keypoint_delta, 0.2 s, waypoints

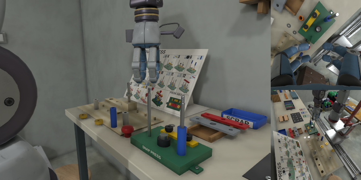R 30 93 499, 1 100 0, -19 0 -98, 32, tips 18 -24 131, 18 24 130, -18 24 131, -18 -24 131. Camera 1104, -1 22 97, 100 2 0

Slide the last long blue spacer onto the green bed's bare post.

R431520569492500498504500506t500501500i500501500m500500500r500500500
